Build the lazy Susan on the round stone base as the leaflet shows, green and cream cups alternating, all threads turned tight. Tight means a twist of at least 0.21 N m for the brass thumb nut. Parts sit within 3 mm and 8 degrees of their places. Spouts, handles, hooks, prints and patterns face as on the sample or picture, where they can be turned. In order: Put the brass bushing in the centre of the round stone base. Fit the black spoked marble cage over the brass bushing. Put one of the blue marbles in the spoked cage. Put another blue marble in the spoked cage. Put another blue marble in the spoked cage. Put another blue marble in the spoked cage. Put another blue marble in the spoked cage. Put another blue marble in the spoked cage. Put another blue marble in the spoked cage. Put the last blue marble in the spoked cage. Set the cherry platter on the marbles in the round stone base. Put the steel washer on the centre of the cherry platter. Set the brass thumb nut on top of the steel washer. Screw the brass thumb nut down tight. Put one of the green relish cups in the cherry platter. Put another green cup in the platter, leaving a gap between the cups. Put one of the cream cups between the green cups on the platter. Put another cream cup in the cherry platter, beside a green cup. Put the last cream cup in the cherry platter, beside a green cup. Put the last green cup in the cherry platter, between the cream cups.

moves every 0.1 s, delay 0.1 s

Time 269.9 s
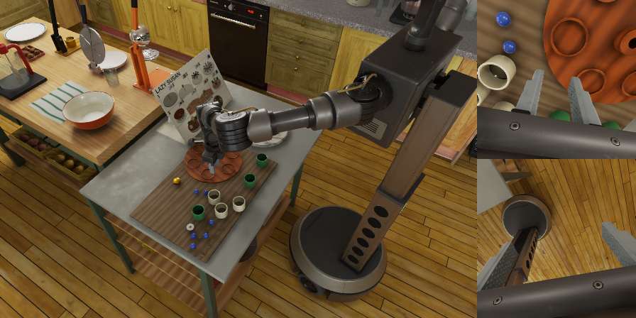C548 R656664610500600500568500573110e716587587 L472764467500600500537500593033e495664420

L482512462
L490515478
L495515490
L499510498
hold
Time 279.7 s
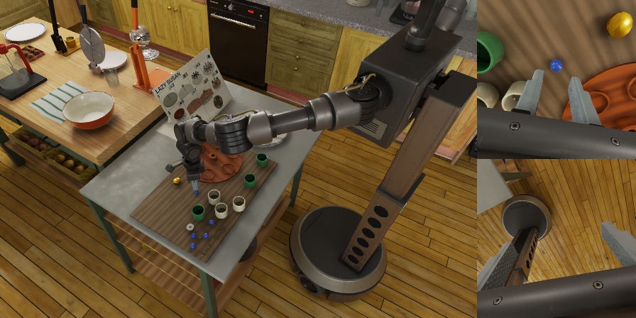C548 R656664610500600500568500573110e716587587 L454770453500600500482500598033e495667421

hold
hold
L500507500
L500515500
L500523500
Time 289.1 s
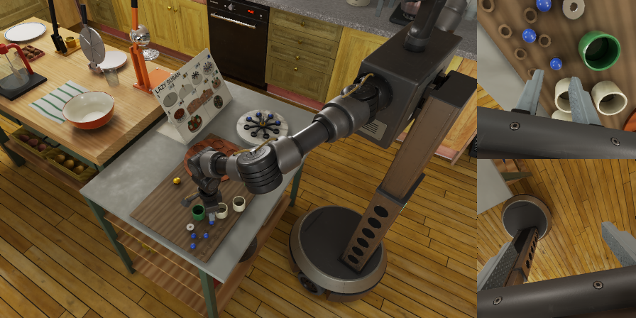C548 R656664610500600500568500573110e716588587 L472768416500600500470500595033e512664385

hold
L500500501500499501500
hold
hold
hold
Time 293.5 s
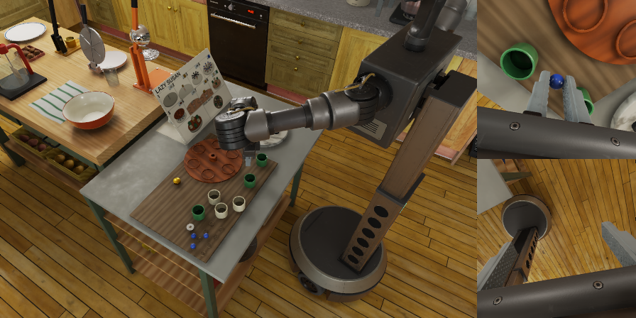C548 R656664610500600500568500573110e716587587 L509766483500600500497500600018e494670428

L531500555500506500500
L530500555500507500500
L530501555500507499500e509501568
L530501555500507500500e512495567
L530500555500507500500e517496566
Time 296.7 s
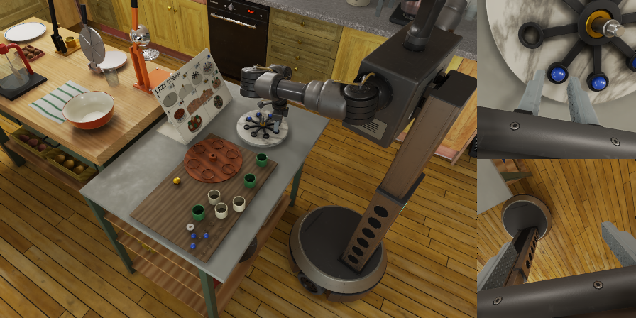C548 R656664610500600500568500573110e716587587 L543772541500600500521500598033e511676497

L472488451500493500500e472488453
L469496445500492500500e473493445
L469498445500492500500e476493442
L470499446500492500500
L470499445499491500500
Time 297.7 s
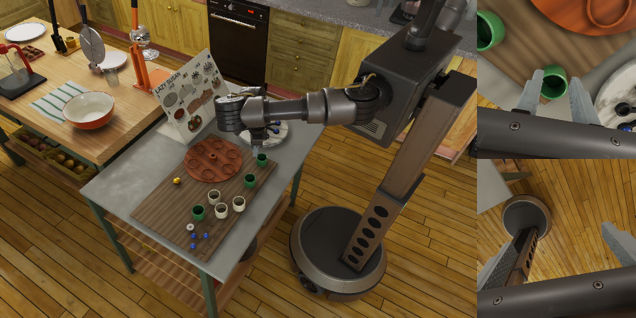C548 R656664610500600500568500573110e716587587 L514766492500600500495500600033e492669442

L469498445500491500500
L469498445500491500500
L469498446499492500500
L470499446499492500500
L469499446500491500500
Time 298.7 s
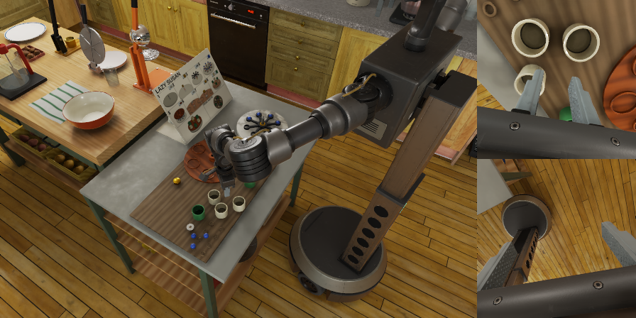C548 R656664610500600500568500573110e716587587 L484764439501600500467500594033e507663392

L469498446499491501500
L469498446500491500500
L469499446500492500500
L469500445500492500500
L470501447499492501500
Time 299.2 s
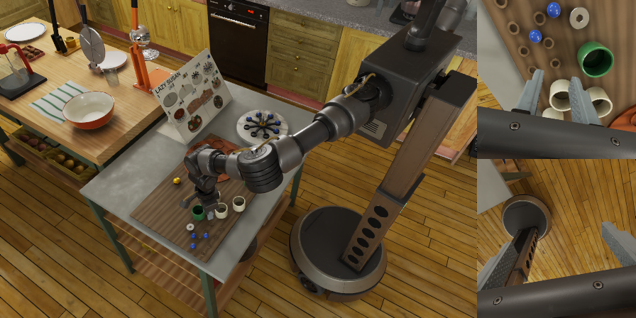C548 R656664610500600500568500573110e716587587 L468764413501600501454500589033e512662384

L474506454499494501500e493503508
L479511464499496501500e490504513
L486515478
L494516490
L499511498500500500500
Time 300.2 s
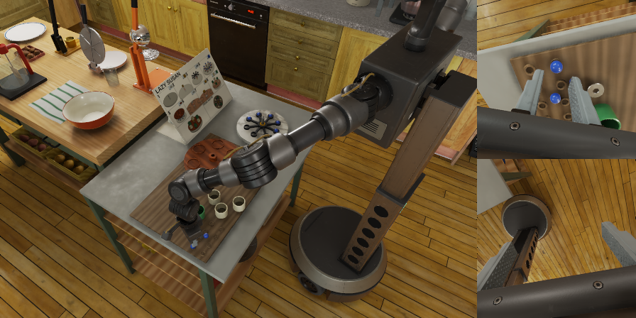C548 R656664610500600500568500573110e716587587 L456770391500600500446500584033e508666390

L500515501
L500523500
L500525500
L500522500
L500514500
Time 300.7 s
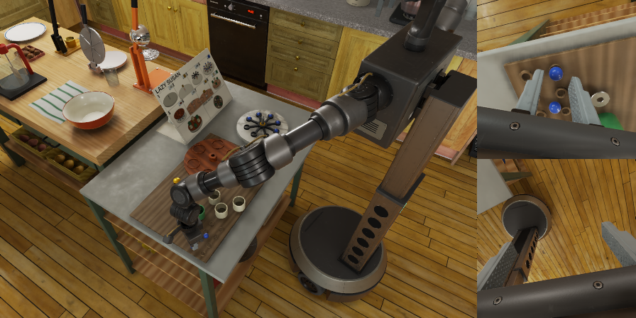C548 R656664610500600500568500573110e716587587 L456778392500600500446500584033e507670393

L500507500
hold
hold
L500499500500500500483
hold
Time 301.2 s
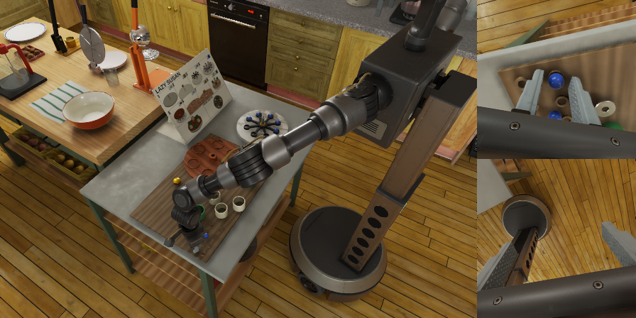C548 R656664610500600500568500573110e716587587 L457782392500600500446500584033e506672395

hold
hold
L500500501
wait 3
L500492500
L500482502
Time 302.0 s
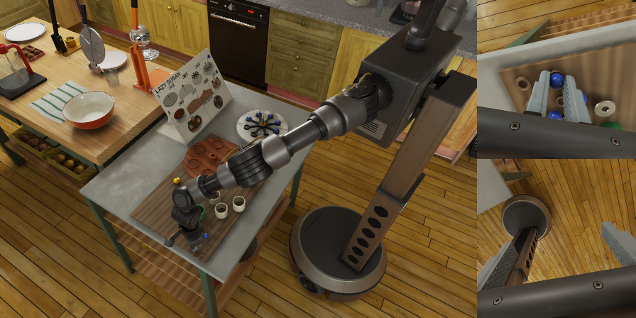C548 R656664610500600500568500573110e716587587 L456782392500600500446500584018e506672395

L502468507
L506461516500501500500
L511465531500502500500
L515476545500503500500
L517489555
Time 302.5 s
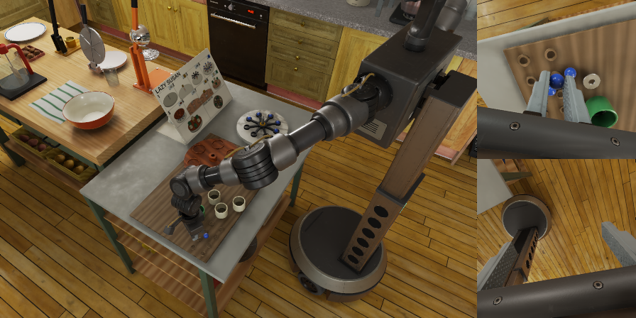C548 R656664610500600500568500573110e716587587 L458768398500600500447500585018e509664388

L518497559500503499500
L518501560500503499500
L519501560500503500500e488499518
L519501559500503500500e486498523
L519500559
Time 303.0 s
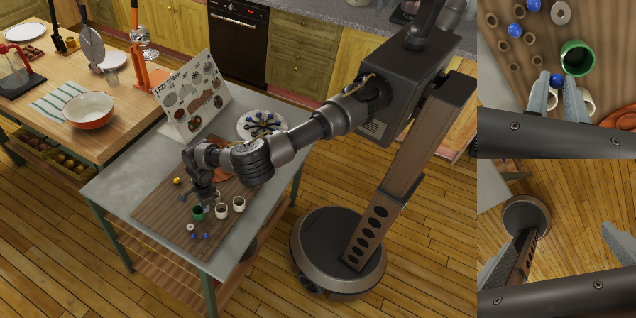C548 R656664610500600500568500573110e716587587 L467766425500600500451500587018e507663392

L519500559500503499500
L519501559
L519501560501503500500
L519501558501503500500e484503540
L519500558500503500500
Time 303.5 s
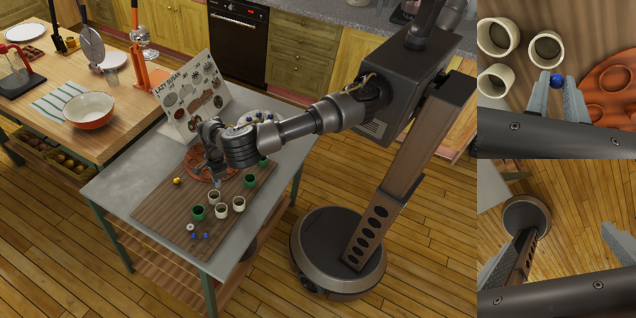C548 R656664610500600500568500573110e716587588 L477766454500600500455500589018e499665407

L518500559500503500500
L519500559500503500500
L519501559500503500500
L518501559500503500500
L518501559501503499500e496503557
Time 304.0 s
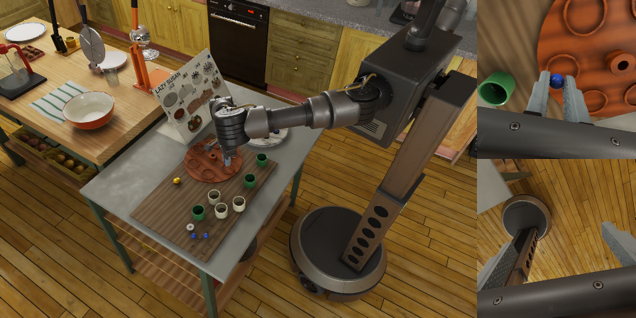C548 R656664610500600500568500573110e716587587 L486766483500600500459500591018e493667430

L519501558501503499500e499502557
L519500559501503500500e503503556
L519500559500503501500
L519500559500503500500
L519501559500503500500
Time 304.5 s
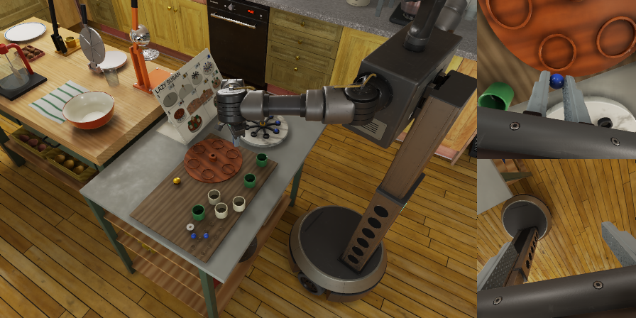C548 R656664610500600500568500573110e716587587 L495766511500600500464500593018e494669458

L519500559500503500500
L518501558
L518503557501502500500
L515509549501502500500
L512514537
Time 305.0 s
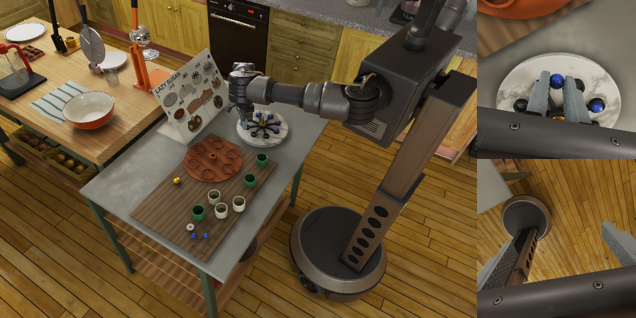C548 R656664610500600500568500573110e716587587 L505767540500600500468500595018e503672485

L507518521500501501500
L503517508
L499511500
hold
hold
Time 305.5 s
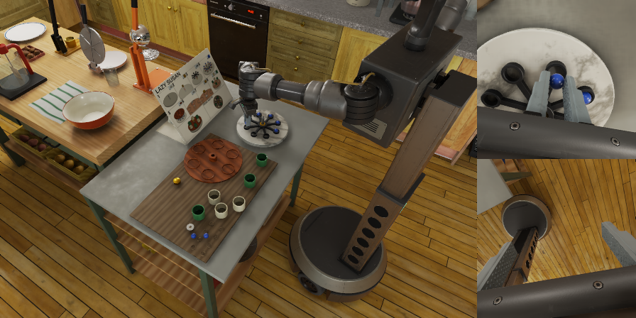C548 R656664610500600500568500573110e716587587 L508774550500600500470500595018e511677496

hold
hold
L500503500
L500507500
L500509500
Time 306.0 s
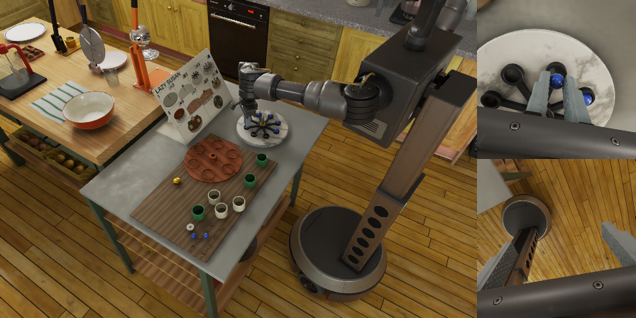C548 R656664610500600500568500573110e716587587 L508775550500600500470500595018e511677496

L500508500500500500512
hold
hold
hold
hold
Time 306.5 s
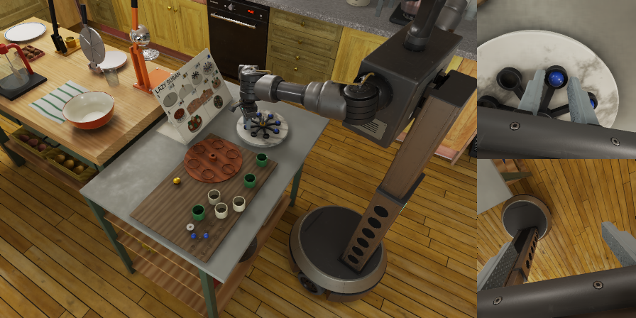C548 R656664610500600500568500573110e716587587 L508778550500600500470500595030e512679497

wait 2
L500492500
L499483498500500500503
L497474488e485480486
L493473475500499500500e479478475
L489479459
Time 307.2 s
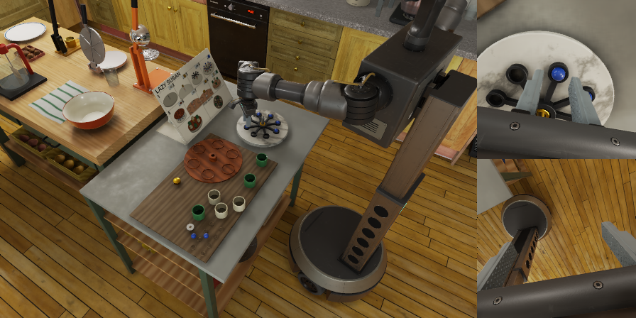C548 R656664610500600500568500573110e716587587 L507771547499600500470500595033e509676494

L486487449500498499500
L485495443
L485497442
L485499442500499500500
L485499442500498500500
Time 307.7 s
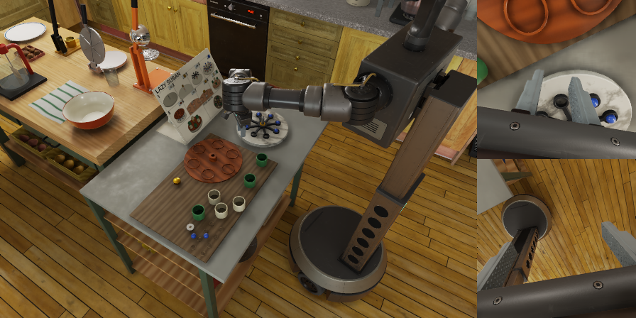C548 R656664610500600500568500573110e716587587 L500766522500600500468500595033e497670471

L485499442
L485499443499498500500e494492447
L485499442
L485499441499498500500
L485499442
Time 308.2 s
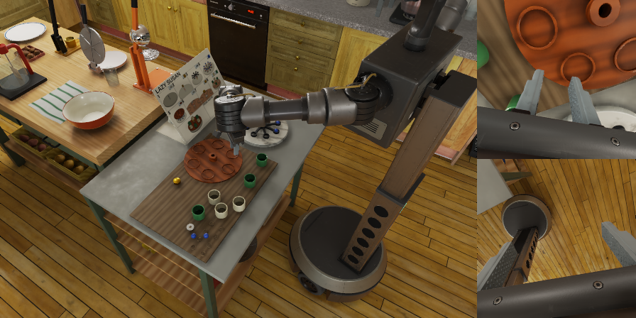C548 R656664610500600500568500573110e716587587 L493766494500600500465500594033e492667444

L485499442500498500500
L485499442
L485499442
L485499442500499499500
L485499443500498500500
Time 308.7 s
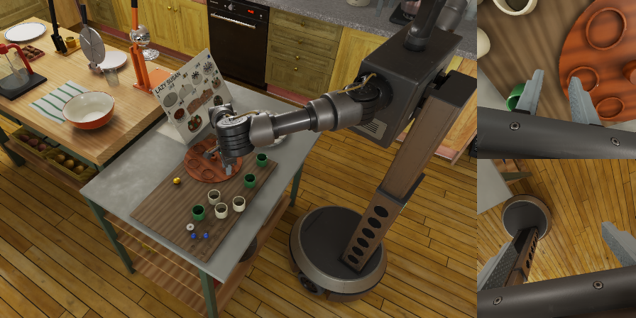C548 R656664610500600500568500573110e716587587 L485765466500600500463500593033e496665417

L485498442500498500500
L485498443500498500500
L485499442
L484499442499498500500
L485499442
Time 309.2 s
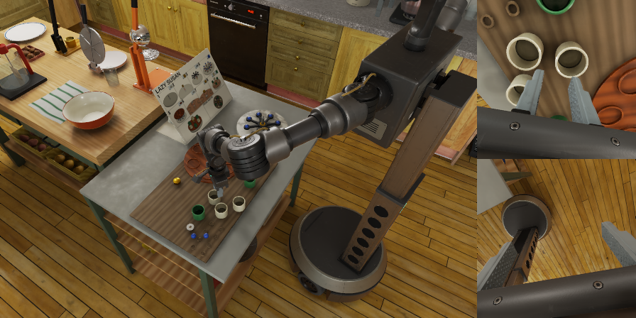C548 R656664610500600500568500573110e716587587 L477765438500600500460500592033e504663396

L484499443500498500500
L485500442
L485501444
L488506451499499501500
L490512463
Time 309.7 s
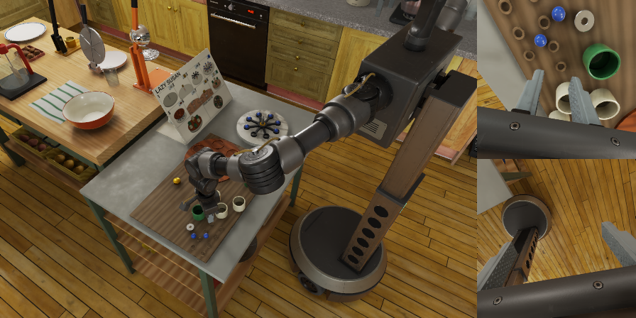C548 R656664610500600500568500573110e716587587 L470765410500600500458500591033e513662384

L494516479
L497515492500500500500
L499510499
L500504500
hold
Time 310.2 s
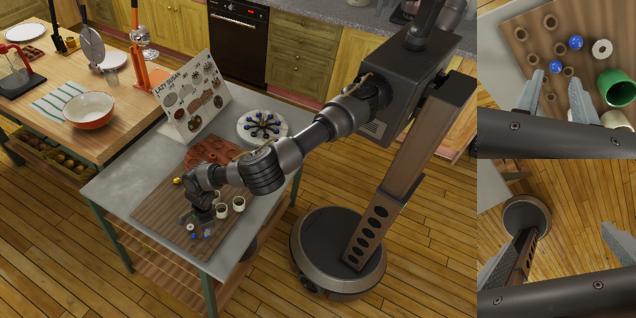C548 R656664610500600500568500573110e716587587 L467771403500600500458500591033e513664384

hold
hold
L500507500
L500515500
L500523500
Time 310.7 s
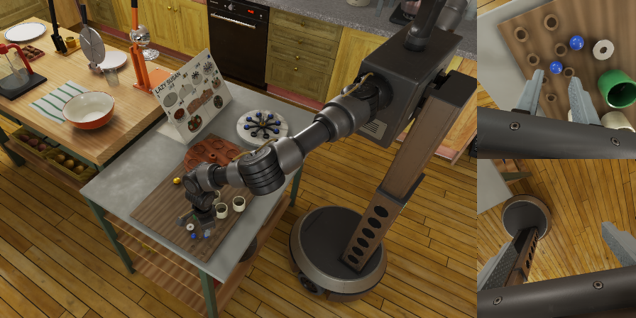C548 R656664610500600500568500573110e716587587 L468772402500600500457500590033e513664384

L500525500
L500522500
L500515501
L501507500
L501502500
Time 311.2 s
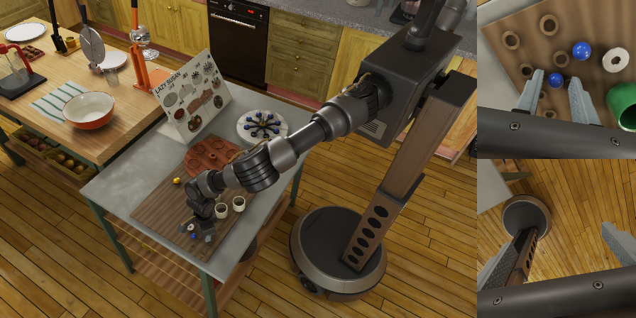C548 R656664610500600500568500573110e716587587 L468782403500600500457500590033e510668389

hold
L500499500500500500483
hold
hold
hold
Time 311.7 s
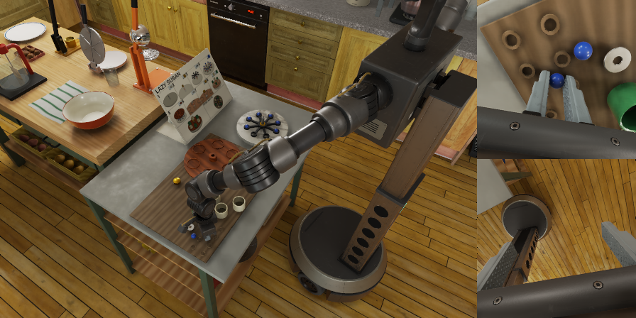C548 R656664610500600500568500573110e716587587 L468782402500600500457500590019e510668389

L500500500
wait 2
L500491500
L500481502
L503468508
L509461517500502500500
L516466531500504500500
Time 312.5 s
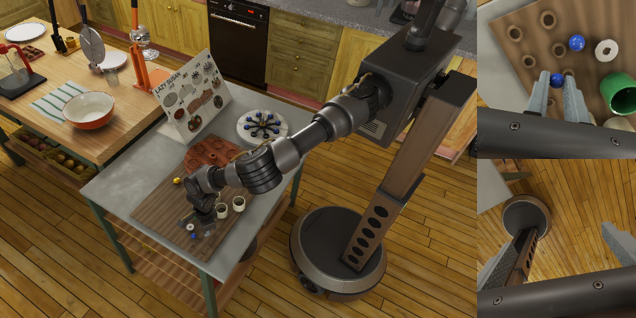C548 R656664610500600500568500573110e716587587 L468774404500600500458500591018e511666386

L521477545500506500500
L525490554500507499500
L526497558500507499500
L527501558500506499500
L527501558500506500500e482504525
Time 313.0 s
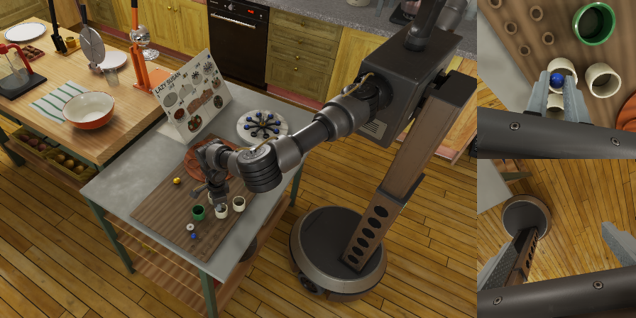C548 R656664610500600500568500573110e716587587 L479766427500600500467500594018e511663385

L528501557500507500500e480505531
L527500557500507500500e479505535
L527500558501507499500e479507540
L527501558501506499500e479506545
L527501558500507500500e480508549
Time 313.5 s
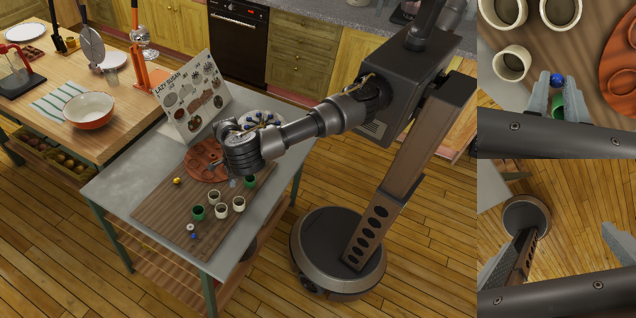C548 R656664610500600500568500573110e716587587 L493766455500600500478500597018e502666401

L528501557500507500500
L527500557500507500500
L527500557500506499500
L527500558500506500500
L527501557500507500500e495506564
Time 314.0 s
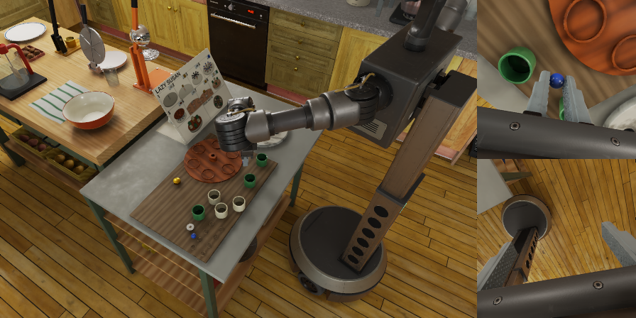C548 R656664610500600500568500573110e716587587 L506766483500600500489500599018e494670427

L527501557501507500500
L527500557501507500500
L528500556500506500500e507500565
L527500557500507500500e511494568
L526501557500507500500e515494565
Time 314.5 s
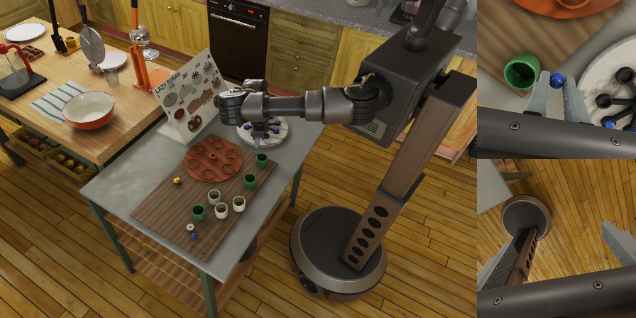C548 R656664610500600500568500573110e716587587 L520767510500600500500500600018e494673458

L526503555500506500500
L523508547500504500500
L517514537501503500500
L509517521
L504517508
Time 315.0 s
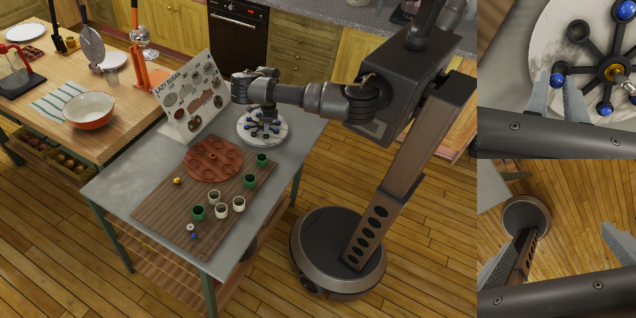C548 R656664610500600500568500573110e716587587 L531771533500600500508500600018e503674485

L500511500
hold
hold
hold
hold
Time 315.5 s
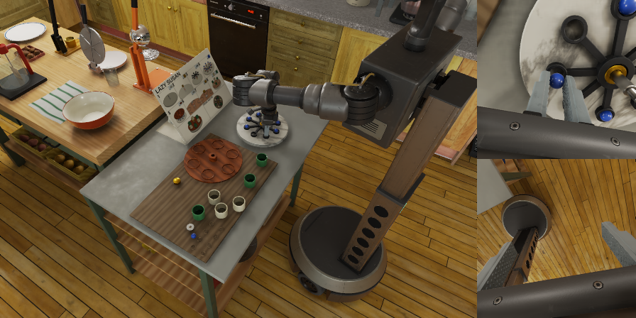C548 R656664610500600500568500573110e716587587 L531775534500600500508500600018e505678487

hold
L500504500
L500508500
L501509499
L501507500499500500512
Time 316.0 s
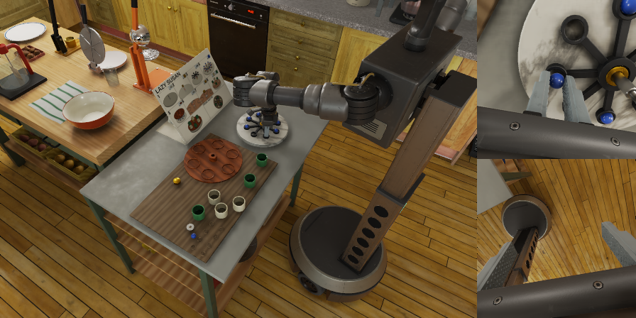C548 R656664610500600500568500573110e716587587 L531776534500600501508499600018e505679487

L500505500
L500502500
hold
hold
hold
hold
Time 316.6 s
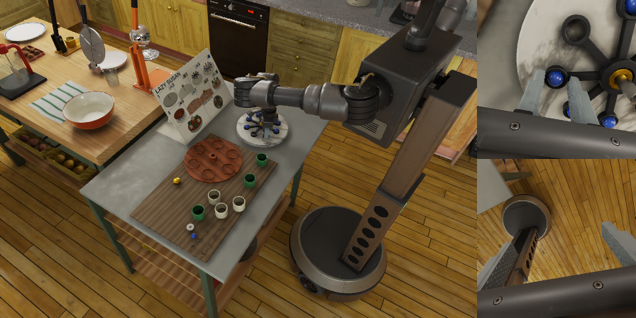C548 R656664610500600500568500573110e716587587 L531778534500600500508500600030e506680488

L500492500
L499483498500500500503
L494475489
L488473478500501500500
L479478464500503500500
L474487454500504500500e479484453
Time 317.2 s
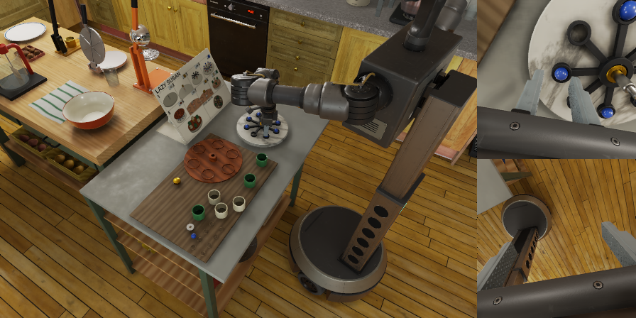C548 R656664610500600500568500573110e716587587 L529770531500600500509500600033e502675483

L471495448500504500500
L471498448500504500500
L471499447500505500500
L472499448500505500500
L472499448500505500500
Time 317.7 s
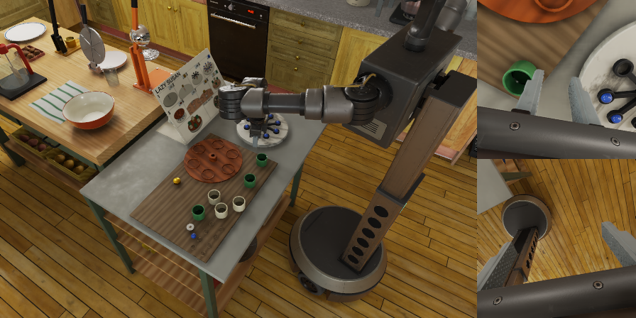C548 R656664610500600500568500573110e716587587 L516766507500600500516500599033e494669458

L471498448500504500500e499491445
L470499447499504500500
L471499448500505500500
L471499448500505500500
L471498449500505500500
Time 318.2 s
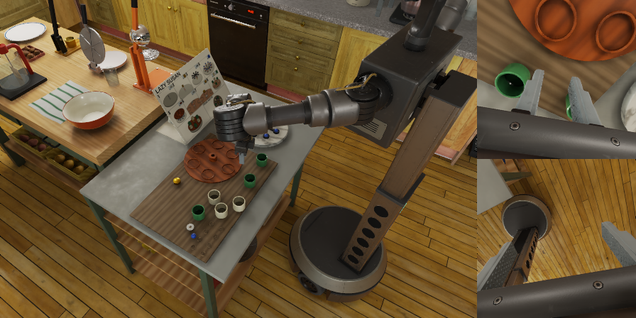C548 R656664610500600500568500573110e716587587 L501766482500600500524500597033e493666430

L471499449500504500500
L472499448499504500500
L472499447499504500500
L471498449500505500500e514493466
L471499449500505500500
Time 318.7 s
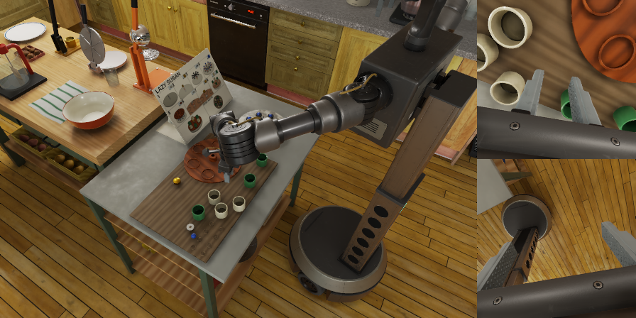C548 R656664610500600500568500573110e716587587 L487765456500600500531500595033e499664406

L471499449500505500500
L471499447500504500500
L471498448500504501500
L471498448500505501500
L471499448499505500500
